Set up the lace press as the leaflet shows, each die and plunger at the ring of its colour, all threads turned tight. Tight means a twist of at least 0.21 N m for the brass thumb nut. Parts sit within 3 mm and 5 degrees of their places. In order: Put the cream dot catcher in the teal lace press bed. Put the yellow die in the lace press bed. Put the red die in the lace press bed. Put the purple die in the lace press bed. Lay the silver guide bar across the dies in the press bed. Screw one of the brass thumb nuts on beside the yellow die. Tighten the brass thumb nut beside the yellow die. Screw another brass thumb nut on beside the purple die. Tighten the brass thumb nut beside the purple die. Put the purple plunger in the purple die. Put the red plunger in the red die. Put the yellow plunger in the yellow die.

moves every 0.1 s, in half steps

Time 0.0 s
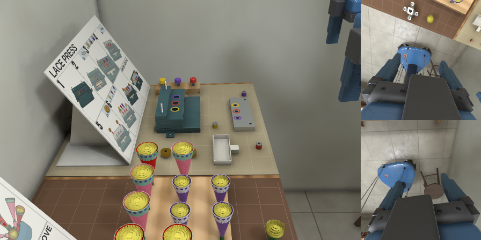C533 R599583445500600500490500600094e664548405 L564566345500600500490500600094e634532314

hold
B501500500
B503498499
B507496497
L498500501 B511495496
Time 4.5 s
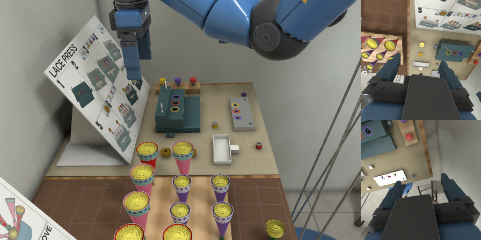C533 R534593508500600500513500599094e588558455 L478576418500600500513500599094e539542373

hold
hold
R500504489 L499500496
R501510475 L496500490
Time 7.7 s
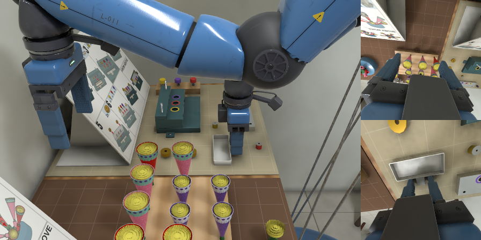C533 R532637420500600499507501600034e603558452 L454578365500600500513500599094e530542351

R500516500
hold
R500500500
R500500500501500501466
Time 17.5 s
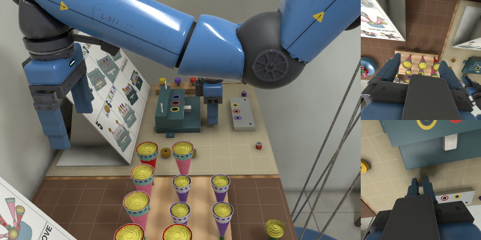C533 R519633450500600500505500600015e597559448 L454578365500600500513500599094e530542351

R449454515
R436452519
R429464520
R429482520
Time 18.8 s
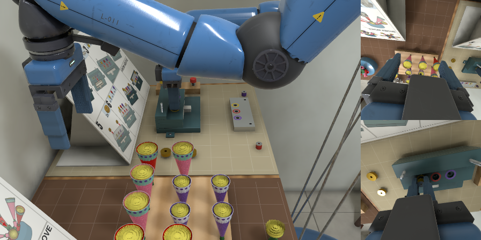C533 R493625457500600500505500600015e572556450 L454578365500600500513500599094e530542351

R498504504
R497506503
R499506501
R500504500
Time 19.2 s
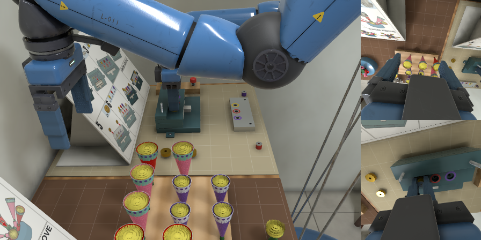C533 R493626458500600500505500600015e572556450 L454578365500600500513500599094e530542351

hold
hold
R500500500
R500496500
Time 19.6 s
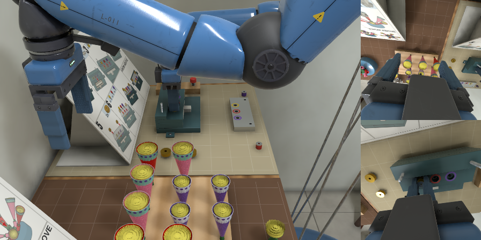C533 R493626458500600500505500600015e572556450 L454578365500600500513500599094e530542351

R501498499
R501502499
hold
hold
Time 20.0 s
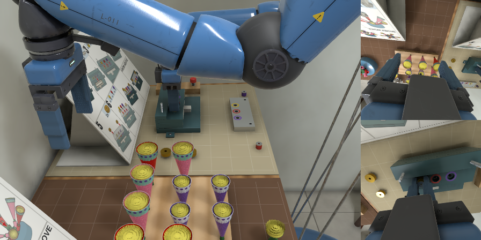C533 R493626458500600500505500600015e572556450 L454578365500600500513500599094e530542351

hold
R500504500
R500506500
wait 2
R500500500500500500511
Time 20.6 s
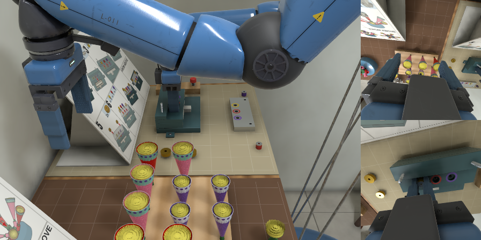C533 R493627458500600500505500600015e572555450 L454578365500600500513500599094e530542351

hold
hold
hold
hold
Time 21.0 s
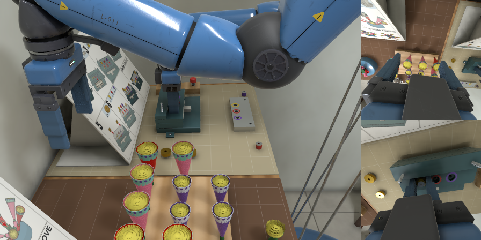C533 R493627458500600500505500600026e571555450 L454578365500600500513500599094e530542351

R503492500
R506482497
R516478491
R529476481500500500503
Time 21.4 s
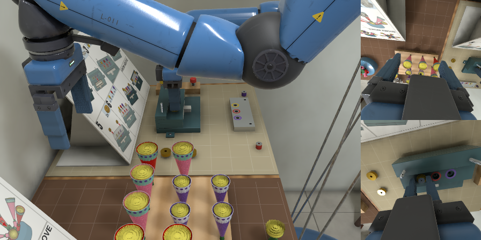C533 R494624457500600500505500600026e574556450 L454578365500600500513500599094e530542351

R545476472
R559478464500500500506
R572488455
R584498446499500499505
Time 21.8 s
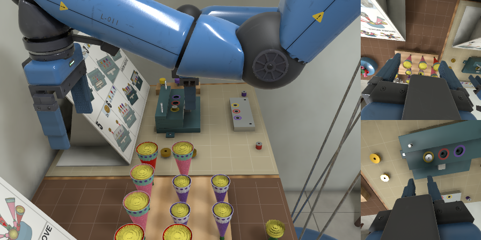C533 R507620449499600500505500600032e587558448 L454578365500600500513500599094e530542351

R590508444
R590512444
R588516445
R587520447
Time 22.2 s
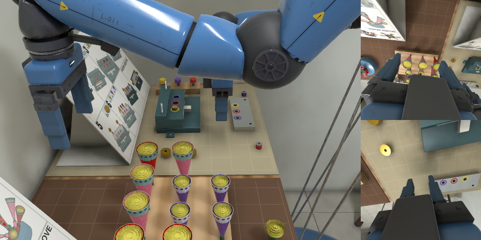C533 R527622436500600500505500600037e605558450 L454578365500600500513500599094e530542351

R581524449
R572528455
R559526464
R546524471
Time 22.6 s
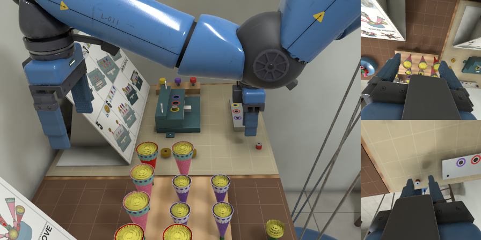C533 R543628426500600500505500600037e615556457 L454578365500600500513500599094e530542351

R530520480
R519516488
hold
R503502497
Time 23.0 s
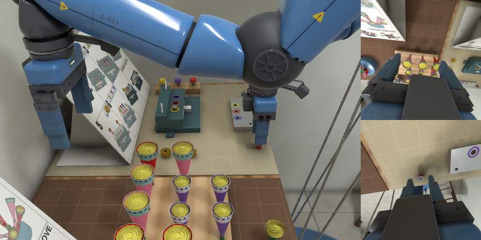C533 R547631423500600500505500600037e617555459 L454578365500600500513500599094e530542351

hold
R500500500
R500502500500500500496
R500512500
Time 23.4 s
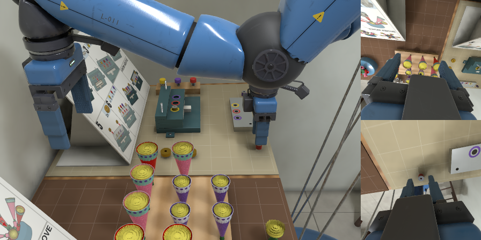C533 R547632423500600500505500600037e617555459 L454578365500600500513500599094e530542351

R501522499500500500491
R501524499
R501524499
R500514500
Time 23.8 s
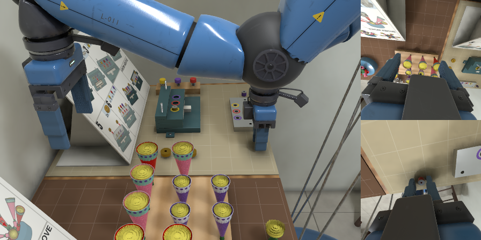C533 R548637423500600500505500600028e615556459 L454578365500600500513500599094e530542351

hold
hold
R500500500500500500472
hold
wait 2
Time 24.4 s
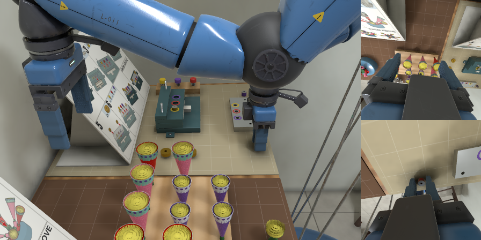C533 R547637423500600500505500600018e615556459 L454578365500600500513500599094e530542351

hold
hold
hold
hold
R500490500
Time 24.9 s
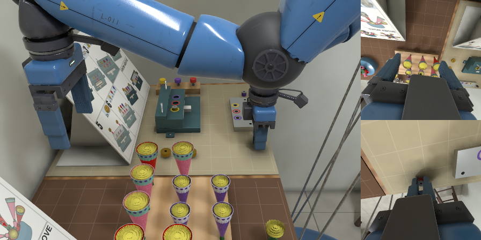C533 R547637423500600500505500600014e615556459 L454578365500600500513500599094e530542351

R497482503
R487474512
R475468520
R464462528
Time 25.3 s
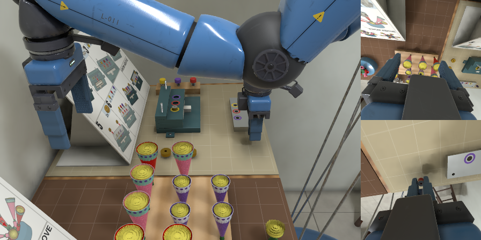C533 R544631426500600499505501600014e616556457 L454578365500600500513500599094e530542351

R452460536
R440462547
R430466554
R426474558
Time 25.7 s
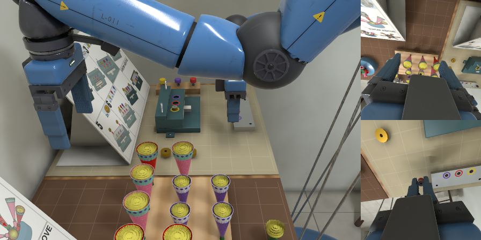C533 R530623437500600499505501600014e610557451 L454578365500600500513500599094e530542351

R426478561
R424480562
R421484562
R423490561
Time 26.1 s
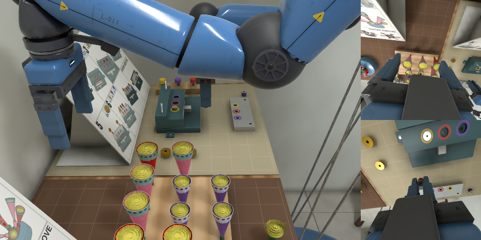C533 R513619451500600499505501600014e595559448 L454578365500600500513500599094e530542351

R424496560
R429504555
R439512549
R452516539
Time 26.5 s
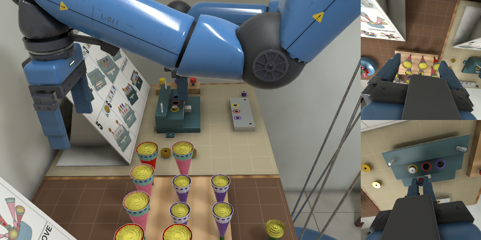C533 R498621463501600499505501600014e578557451 L454578365500600500513500599094e530542351

R464516528
R477516519
R487514509
R496508504
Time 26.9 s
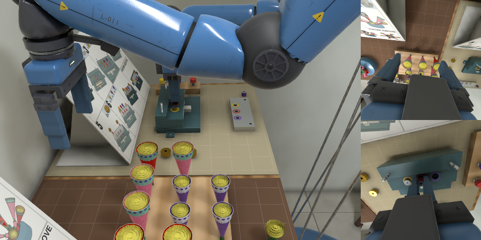C533 R493624466500600500505500600014e572555452 L454578365500600500513500599094e530542351

R500502500
hold
hold
R500502500
R501506501
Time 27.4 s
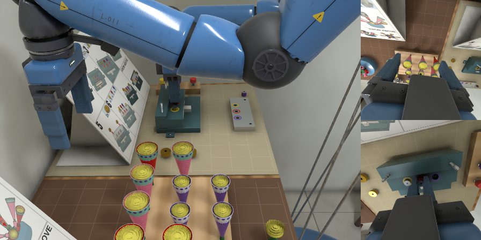C533 R493625466500600500505500600014e571555452 L454578365500600500513500599094e530542351

R501508501
R500508500
hold
hold
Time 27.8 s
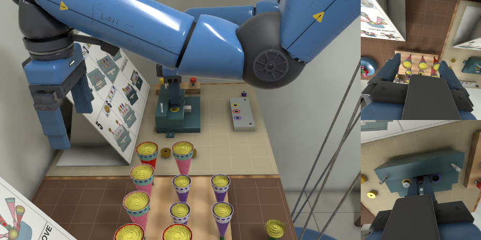C533 R493626466500600500505500600014e571555452 L454578365500600500513500599094e530542351

hold
R500502500
R500506500
hold
hold
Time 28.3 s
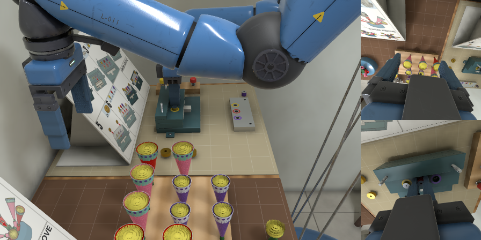C533 R493627466500600500505500600014e571555453 L454578365500600500513500599094e530542351

R501500501501500501511
hold
hold
hold
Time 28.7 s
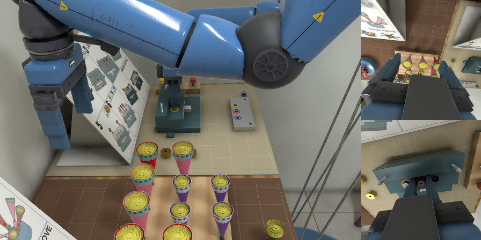C533 R494627467500600500505500600025e572555452 L454578365500600500513500599094e530542351

hold
R501492499
R504484502
R517482506
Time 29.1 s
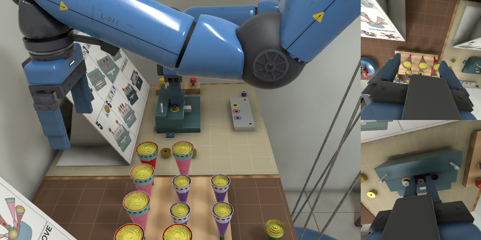C533 R494625467499600500505500600025e572556452 L454578365500600500513500599094e530542351

R531482515500500500503
R546482523
R560484529500500500507
R577492535
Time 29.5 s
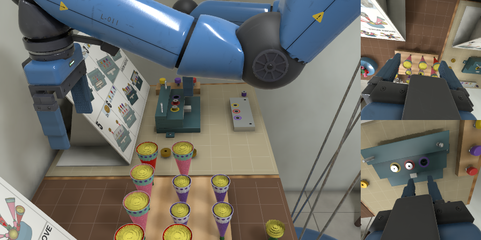C533 R506621472499600500505500600032e581558452 L454578365500600500513500599094e530542351

R586500540500500500504
R590508544
R590512544
R589514543
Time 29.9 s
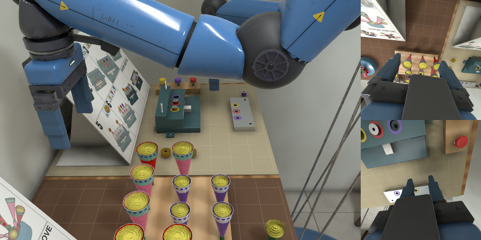C533 R526623482499600500505501600036e596559448 L454578365500600500513500599094e530542351

R589516543
R582522541
R574524535
R560522529
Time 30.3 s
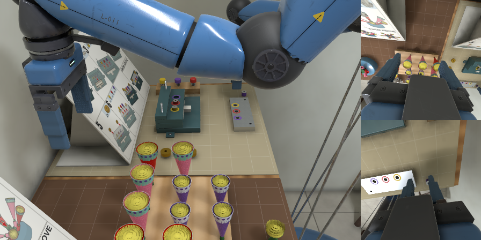C533 R543628490499600499505501600036e605558441 L454578365500600500513500599094e530542351

R546520523
R529518517
R517514509
R508508503
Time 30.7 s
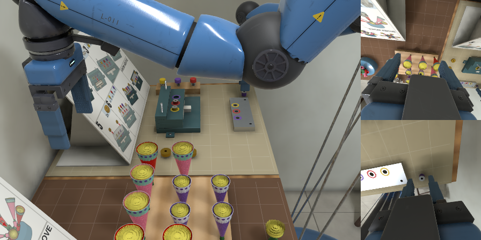C533 R549631493499600500505500600036e606557438 L454578365500600500513500599094e530542351

hold
hold
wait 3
R499498501
hold
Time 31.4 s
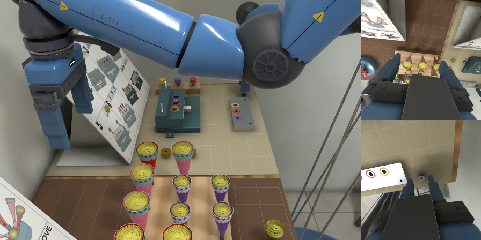C533 R549631493499600500505500600036e606557438 L454578365500600500513500599094e530542351

R499500501
hold
hold
R501510501499500499496
R503522503499502499491
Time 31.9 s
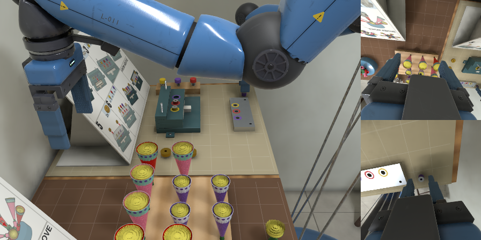C533 R549633493500600500505500600036e605558438 L454578365500600500513500599094e530542351

R501526501
R500524500
R500514500
hold
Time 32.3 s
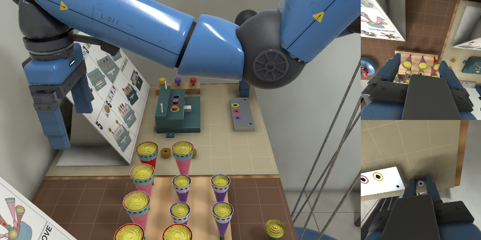C533 R549637494500600499506501600027e604558439 L454578365500600500513500599094e530542351

hold
R501500499500500500472
hold
R500500500
